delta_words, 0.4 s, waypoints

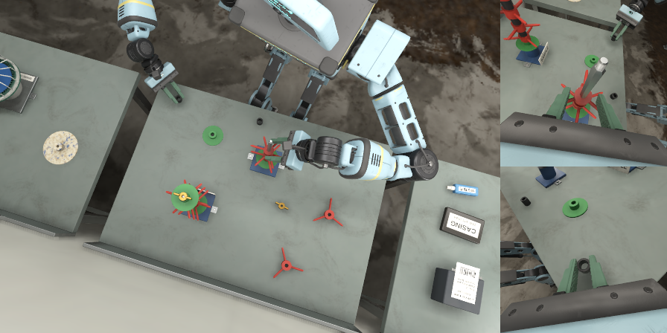R -271 1119 501, 48 71 -52, -73 0 -68, 22. L 73 978 259, -68 71 21, 30 0 95, 49. Camera 1960, 0 98 20, 100 0 0

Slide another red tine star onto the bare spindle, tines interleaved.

R right 52 up 87 near 40 tipaway 0 close 22 L right 72 up 26 near 31 cw 4 tipleft 1
